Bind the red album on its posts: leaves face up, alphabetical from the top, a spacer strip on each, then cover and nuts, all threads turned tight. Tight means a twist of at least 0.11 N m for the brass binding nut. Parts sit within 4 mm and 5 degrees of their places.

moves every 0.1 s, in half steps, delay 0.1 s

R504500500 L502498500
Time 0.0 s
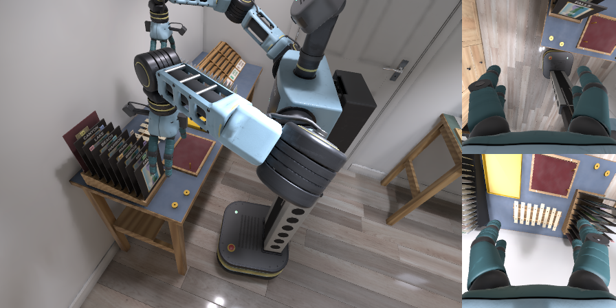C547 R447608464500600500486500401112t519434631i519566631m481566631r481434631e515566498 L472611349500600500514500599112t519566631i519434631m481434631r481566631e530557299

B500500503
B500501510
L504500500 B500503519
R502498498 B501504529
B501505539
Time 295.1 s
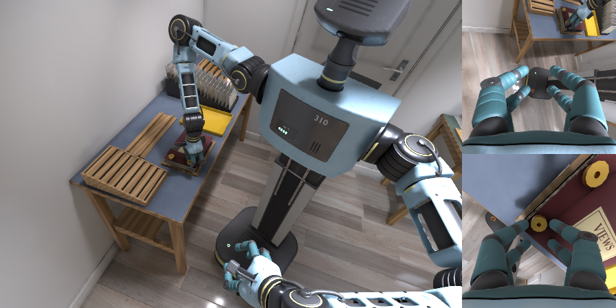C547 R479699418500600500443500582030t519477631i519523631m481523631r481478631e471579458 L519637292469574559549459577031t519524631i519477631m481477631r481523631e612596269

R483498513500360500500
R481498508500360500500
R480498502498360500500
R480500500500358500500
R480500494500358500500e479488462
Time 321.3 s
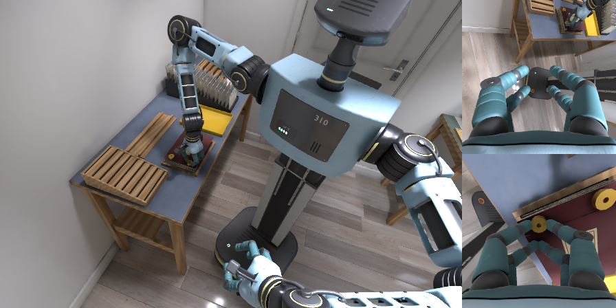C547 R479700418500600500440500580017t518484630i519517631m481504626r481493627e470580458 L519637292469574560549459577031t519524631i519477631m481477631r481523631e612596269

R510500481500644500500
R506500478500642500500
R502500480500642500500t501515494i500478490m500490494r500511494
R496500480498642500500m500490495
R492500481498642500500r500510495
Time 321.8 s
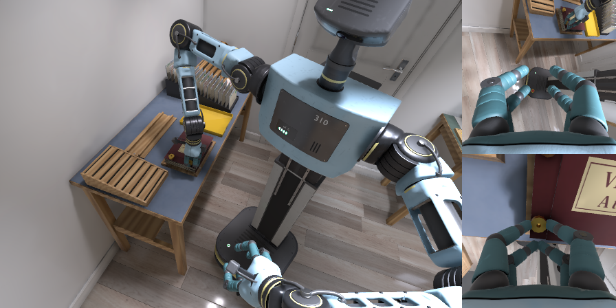C547 R479700414500600500530500595017t518483630i519517630m481504626r481493627e471584459 L519637292469574560549459577031t519524631i519477631m481477631r481523631e612596269

R489500485498636500500
R491500489500596500500
R496500496500552500500
hold
R502500500
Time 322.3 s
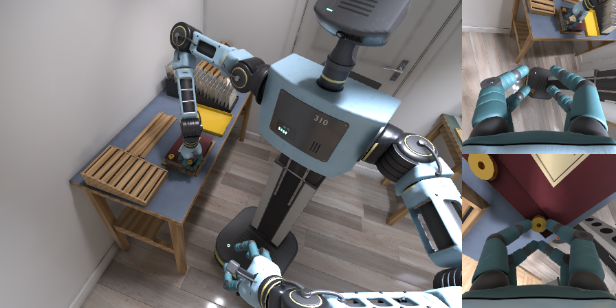C547 R477700412500600500587500550017t519483630i519516630m481504627r481493627e471586460 L519637292469574559549459577031t519524631i519477631m481477631r481523631e612596269

Rt500515495i500479491m500491495
hold
hold
R496500500500534500500
R490500499500570500500t500514495i500480492m500492496r500508496
R484500499500596500500t500513495i500481492m500493496r500507496
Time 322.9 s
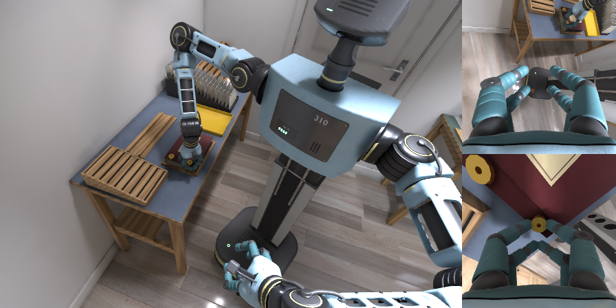C547 R477700411500600500591500540017t519483631i519517631m481504627r481493627e471586460 L519637292469574559549459577031t519524631i519477631m481477631r481523631e612596269

R484500501500604500500t500512495i500482492m500494497r500506497
R484500503500606500500
R486500505500600502500t500511496i500482493
R490500503500570502500t501512496i500480492r500507497
R496500502500538500500i500479491m500493496r500508496
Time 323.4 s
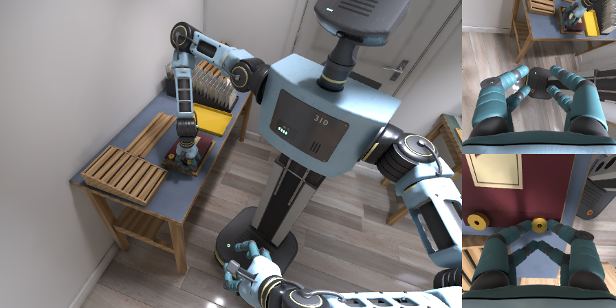C547 R473700412500600500595500468018t518484630i519518631m481504627r481492627e471586460 L519637292469574559549459577031t519524631i519477631m481477631r481523631e612596269

Rt501513495
Ri499479491
Rt501513495i499479491
Ri499479491
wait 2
Rt501506498i499489496m500496498r500504498
Rt499500500i500501500m500499500r500499500
Rt500498500i500502500m500502500r500498500
Rt500496500i500504500m500504500r500496500
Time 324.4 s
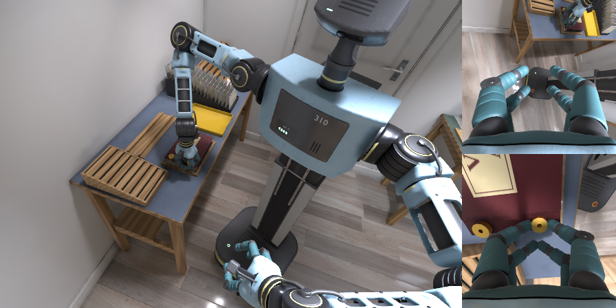C547 R473700412500600500591500459020t518483631i519519631m481504627r481491627e471586460 L519637292469574559549459577031t519524631i519477631m481477631r481523631e612596269

Rt501489500i500510500m500516502r500488502
Rt501483500i500517500m500524504r500481503
Rt501488500i500518499m500523504r500481503
Ri500515499m500516502r500486502
Ri500504500m500509501r500492501
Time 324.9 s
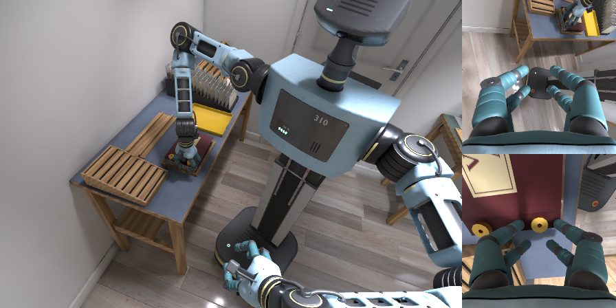C547 R473700412500600500591500458052t518467631i519535631m481526631r481473630e471586460 L519637292469574559549459577031t519524631i519477631m481477631r481523631e612596269

Ri500496500
R502494500
R502486502
R501472506m500501500r500499500
R499454512
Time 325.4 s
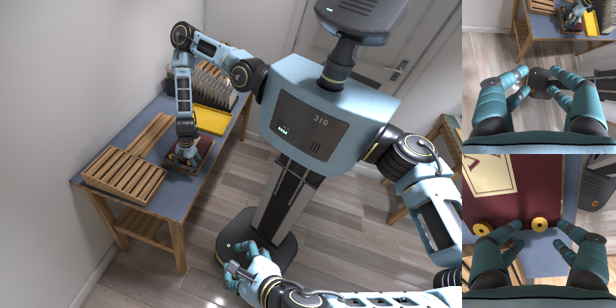C547 R473700412500600500591500458051t519467631i519535631m481532631r481468631e471585460 L519637292469574559549459577031t519524631i519477631m481477631r481523631e612596269

R495434530
R490416549
R486406569
R483398581
R481396585
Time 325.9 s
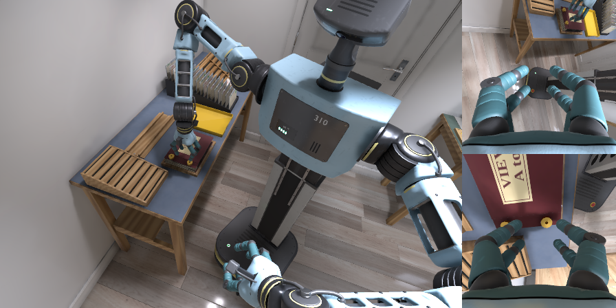C547 R471686419500600500591500458051t519467631i519534631m481533631r481467631e477567461 L519637292469574560549459577031t519524631i519477631m481477631r481523631e612596269

R479398584
R481410575
R485430557
R491456537
R496478520
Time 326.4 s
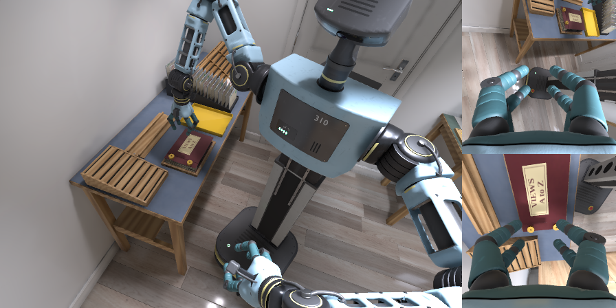C547 R467666435500600500591500458051t519467631i519534631m481533631r481467631e495543458 L519637292469574560549459577031t519524631i519477631m481477631r481523631e612596269

R499492510500500500500
hold
hold
R502498500
hold
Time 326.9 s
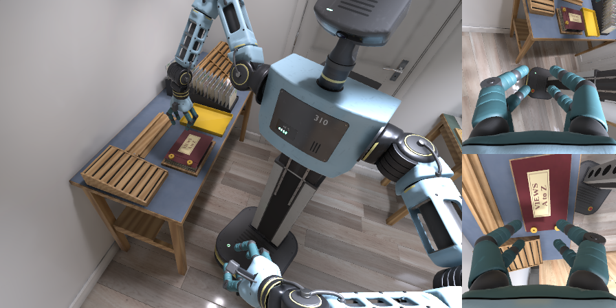C547 R466663438500600500591500458051t519467631i519534631m481533631r481467631e499542459 L519637292469574560549459577031t519524631i519477631m481477631r481523631e612596269

hold
hold
hold
hold
hold
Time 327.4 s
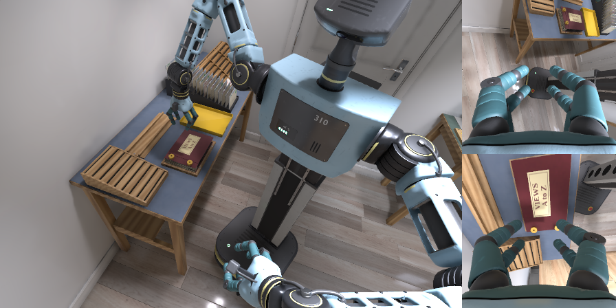C547 R466663438500600500591500458051t519467631i519534631m481533631r481467631e499542459 L519637292469574559549459577031t519524631i519477631m481477631r481523631e612596269

hold
hold
hold
hold
hold
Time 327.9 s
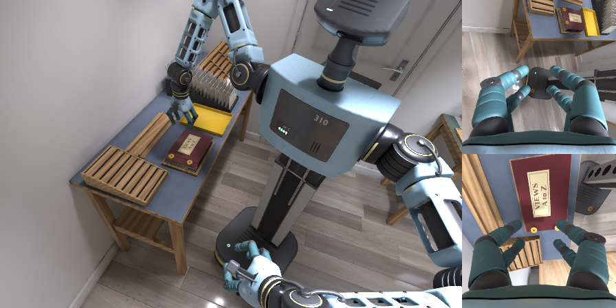C547 R466663438500600500591500458051t519467631i519534631m481533631r481467631e499542459 L519637292469574559549459577031t519524631i519477631m481477631r481523631e612596269

done
